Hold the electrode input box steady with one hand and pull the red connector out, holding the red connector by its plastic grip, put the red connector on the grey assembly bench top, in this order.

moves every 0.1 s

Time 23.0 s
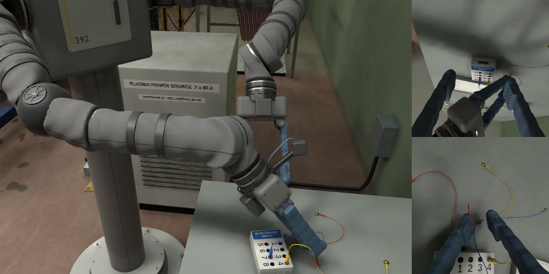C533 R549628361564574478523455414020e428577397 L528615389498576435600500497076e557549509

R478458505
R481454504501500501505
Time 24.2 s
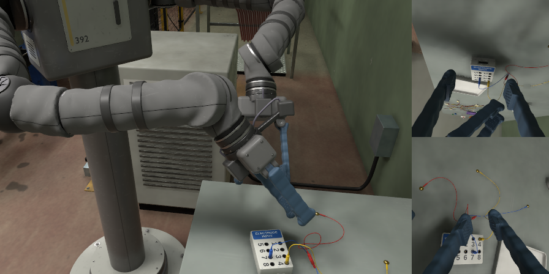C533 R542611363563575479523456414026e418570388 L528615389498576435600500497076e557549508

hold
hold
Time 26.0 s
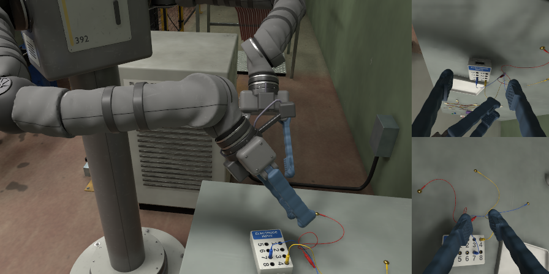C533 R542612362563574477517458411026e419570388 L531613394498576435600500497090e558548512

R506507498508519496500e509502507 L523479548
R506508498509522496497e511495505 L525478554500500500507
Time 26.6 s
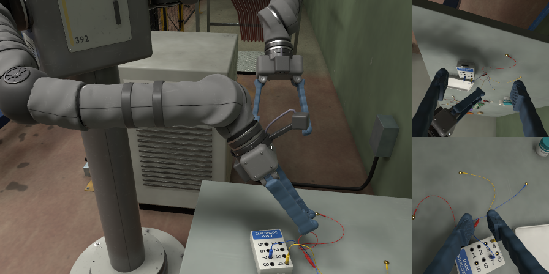C533 R545616361558575467484471406021e424567391 L541603416499576435600499497098e561544539

R506509498510523496500e518486510 L508493518
R506508497510523496500e519488511 L504497509501500500503
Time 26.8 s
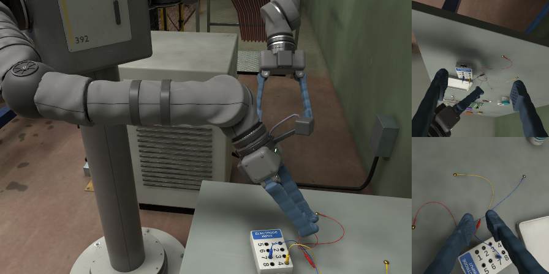C533 R546618361555576464468478408018e427565392 L543602420498576435600500497098e561543544

R506508498510523496500e520491514
R506508497510523496497e520491515
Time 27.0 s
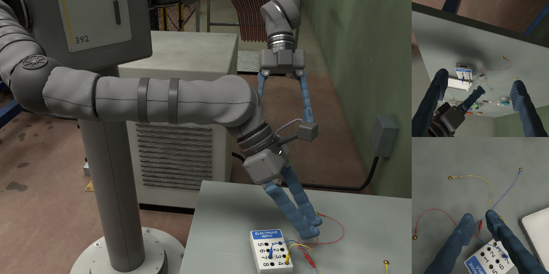C533 R547619360552576462459483410018e430564394 L543602421498576435600500497098e561543544

R505510498509522496500
R505512498509521497500
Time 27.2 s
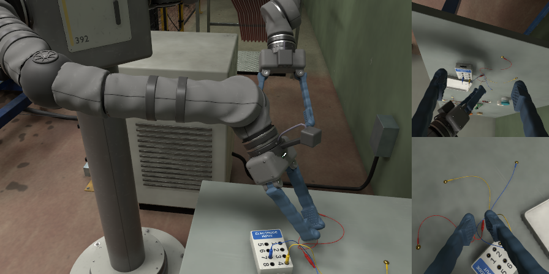C533 R548621360549577459446490417015e433563396 L543602421499576436600500497101e561543544

R504518497508518497500e519502519
R503523497507515498500e518504519
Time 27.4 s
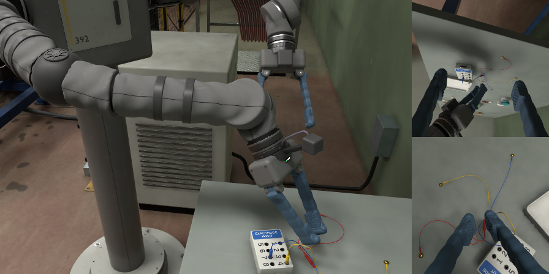C533 R549623360546579458437495422015e436563400 L543602421499577436600500497101e561543544

R501528495505512498500e515508518
R501530495503509498500
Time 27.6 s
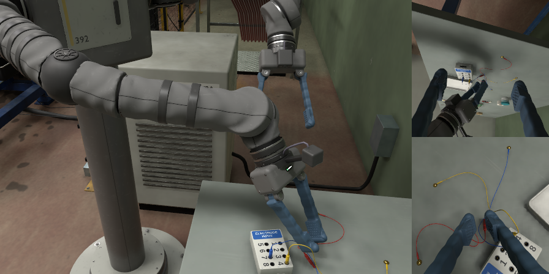C533 R549628359544579458432498426015e439564403 L543602421499577436600500497101e561543544

R500529495502506499500
R501524497501504499500
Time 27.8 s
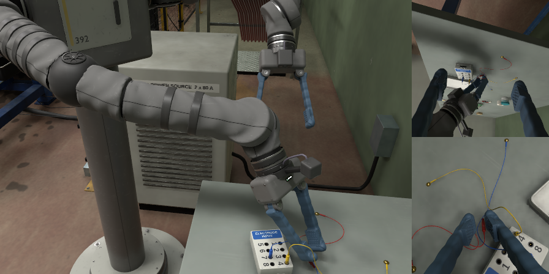C533 R549633358543580457430499429015e441566405 L543602421499577436600499497101e561543544

R500517497
R500511499
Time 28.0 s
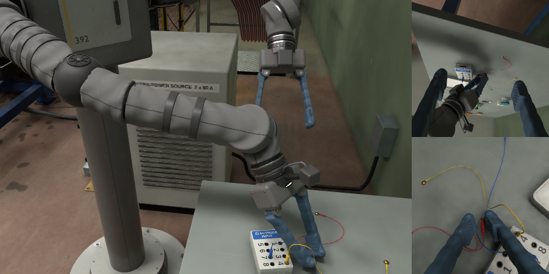C533 R549635358542580457429500430015e442568407 L543602421499577436600500497101e561543544

hold
hold
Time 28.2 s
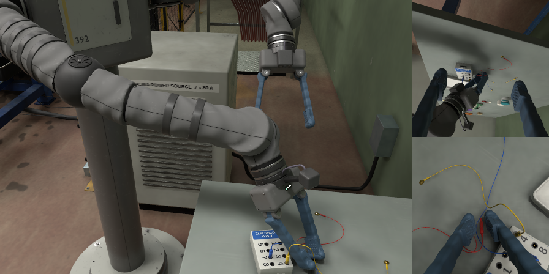C533 R549636358542580457429500430015e442568408 L543602421499576436600500497101e561543544

R500501500
R500501500500500500493
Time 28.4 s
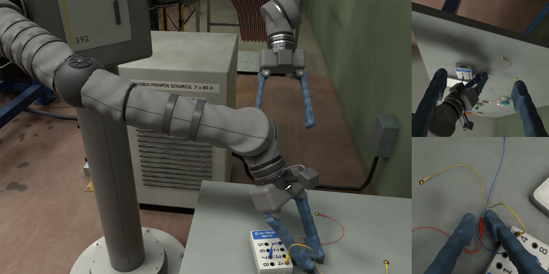C533 R549636358542579457429500430015e442568408 L543602421499576436600500497101e561543544

R500501500500500500493
R500500500500500500493
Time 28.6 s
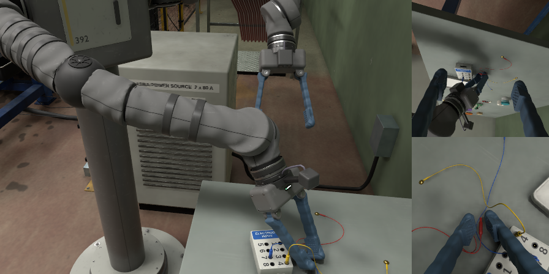C533 R549636358542579457429500430015e442568408 L543602421499576436600500497101e561543544

hold
hold
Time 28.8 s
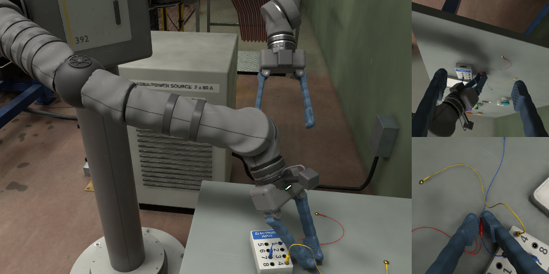C533 R549636358542579457429500430006e442568408 L543602421499576436600500497101e561543544

R500500500500500500495
hold
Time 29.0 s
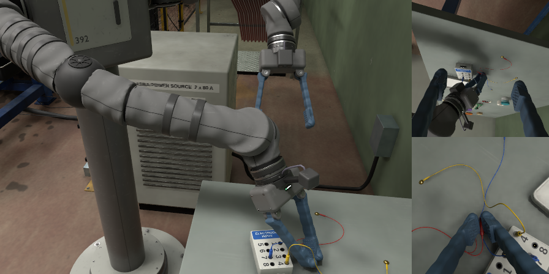C533 R549636358542579457429500430003e442568408 L543602421499576436600500497101e561543544

hold
hold
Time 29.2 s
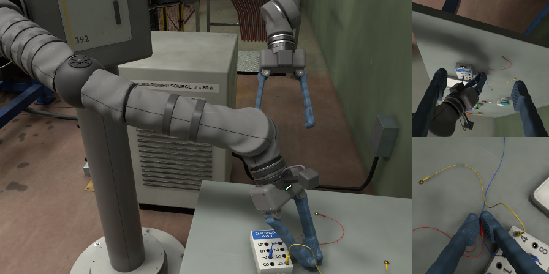C533 R549636358542580457429500430003e442568408 L543602421499576436600500497101e561543544

R501498500
R501496501
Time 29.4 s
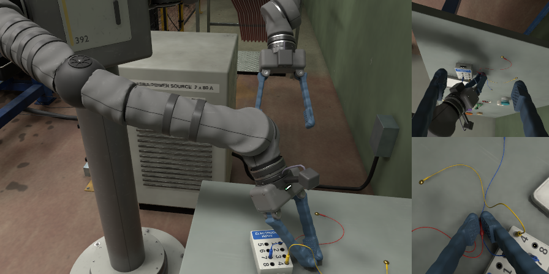C533 R549636358542579457429500430003e442568408 L543602421499576436600500497101e561543544

R501492502
R501489503
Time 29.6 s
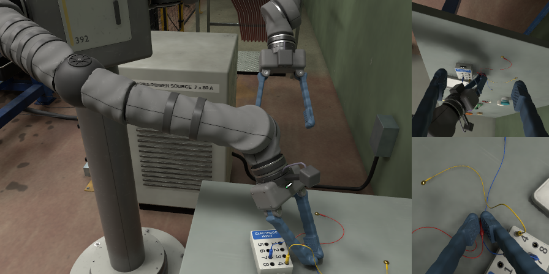C533 R549635358542579457429500430003e442568408 L543602421499576436600500497101e561543544

R501487503
R501486503
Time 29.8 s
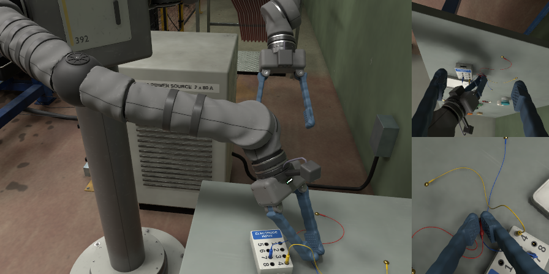C533 R549633358542579457429500430003e442567407 L543602421499576436600500497101e561543544

R501488502
R501491502
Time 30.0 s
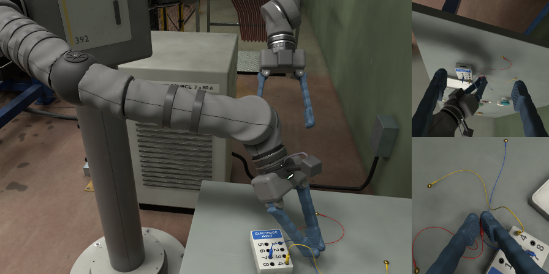C533 R550631359542579457429500430003e442566406 L543602421499576436600500497101e561543544

hold
hold
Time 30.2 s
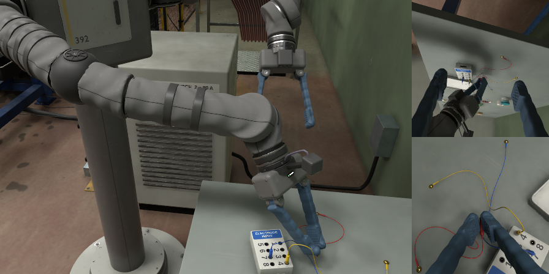C533 R550630359542580457429500430003e442565406 L543602421499576436600500497101e561543544

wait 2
R504499502499499499500
R508499504498498497500
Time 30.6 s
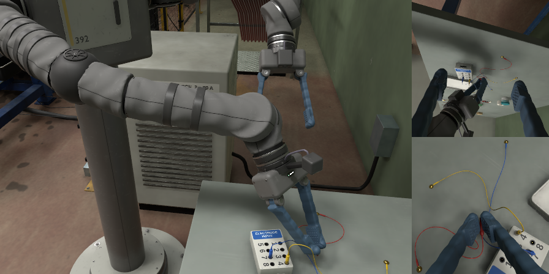C533 R550630359543579457429500430003e442565406 L543602421499576436600500497101e561543544

R516500507495496494500
R521502510493494492500e501505503
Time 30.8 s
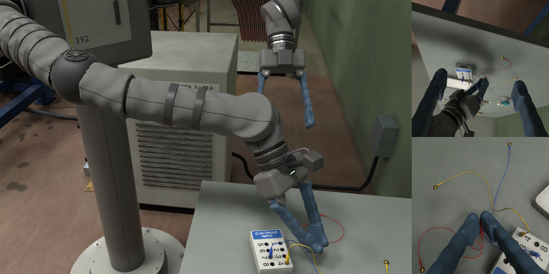C533 R552630360545578456430500429003e442566406 L543602421499576436600500497101e561543544

R523506511492494491500e502508506
R520511510493494492500e503510508
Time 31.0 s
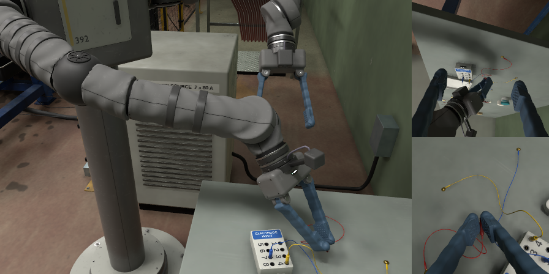C533 R556630362550573454433500426003e442566407 L543602421499577436600500497101e561543544

R514515507495496494500e504511509
R509516504
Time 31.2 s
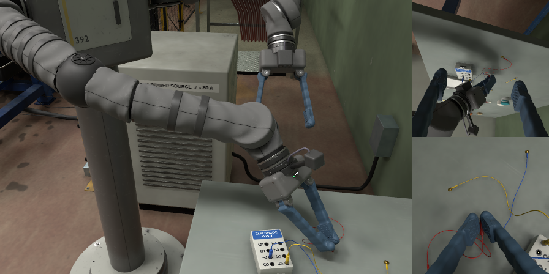C533 R558632363554570453435500424003e443568409 L543602421499577436600500497101e561543544

R505512503
R502508501
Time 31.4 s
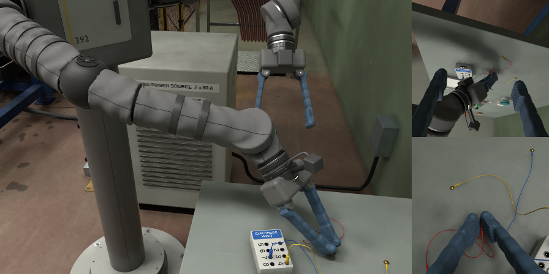C533 R559635363555569453435500424003e444570410 L543602421499577436600500497101e561543544

hold
hold
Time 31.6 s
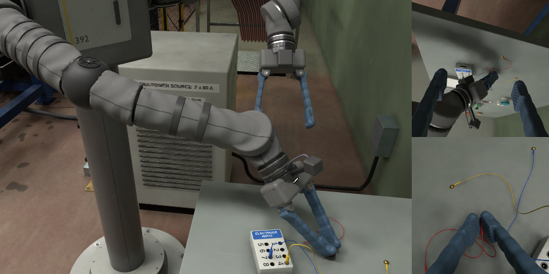C533 R559636363555568453435500424003e444570411 L543602421499576436600500497101e561543544

hold
hold
R500500500500500500512
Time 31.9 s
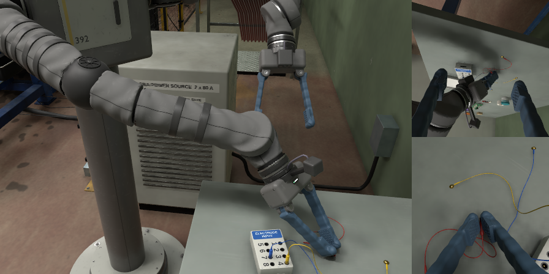C533 R559636363555568453435500424003e444570411 L543602421499576436600500497101e561543544

hold
hold
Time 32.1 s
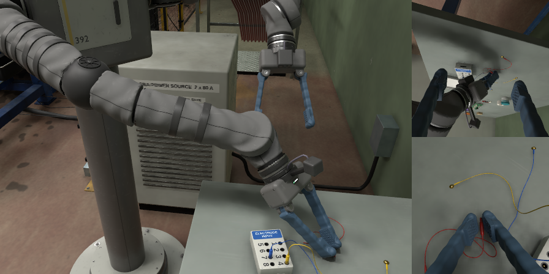C533 R559636363555568453435500424017e444570411 L543602421499576436600500497101e561543544

hold
hold
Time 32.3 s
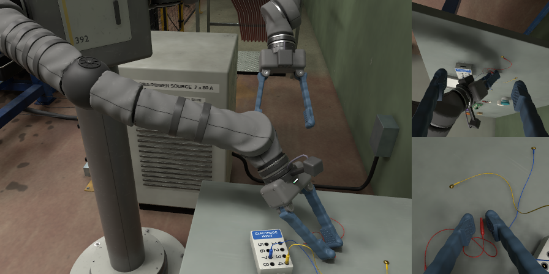C533 R559636363556568453435500424018e444570411 L543602421499576436600500497101e561543544

hold
R499499501
R498496502
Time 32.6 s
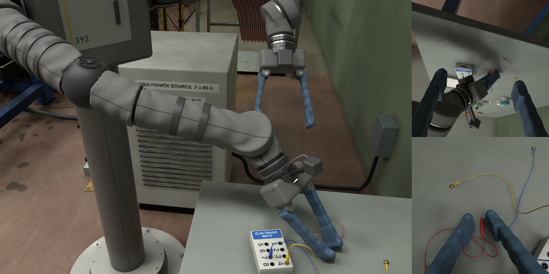C533 R559636364555568453435500424018e444570411 L543602421499576436600500497101e561543544

R497490503500500499504e493490487
R494483504
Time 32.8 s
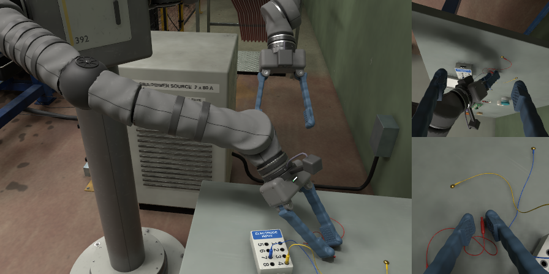C533 R559635364556568453435500424018e443569409 L543602421499576436600500497101e561543544

R492475505500500500512
R489468506
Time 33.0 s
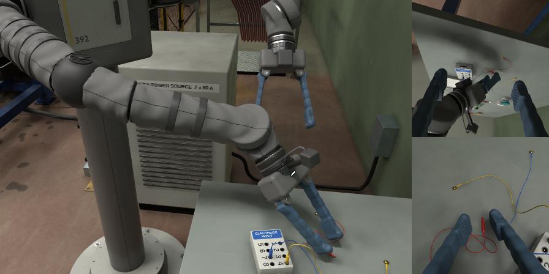C533 R558631365556568452435500424030e441566406 L543602421499576436600500497101e561543544

R485462507500500500518
R480457507
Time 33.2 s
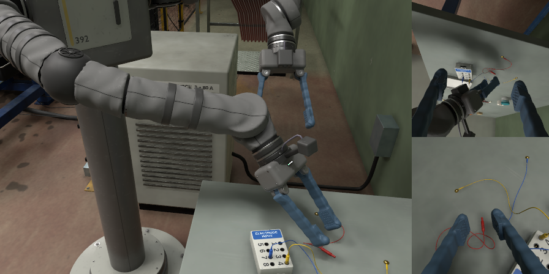C533 R556626366556568452435500424046e438562401 L543602421498576436600500497101e561543544

R478455506500500500518
R477456505
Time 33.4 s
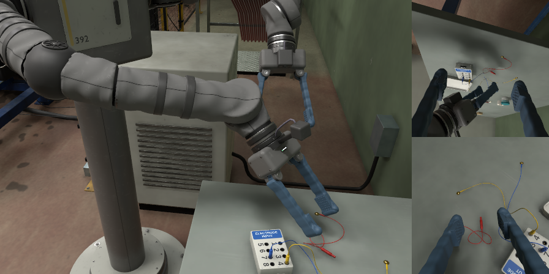C533 R553618367556567452435500424063e434557396 L543602421498576436600500497101e561543544

R480462505501500501507
R484471504
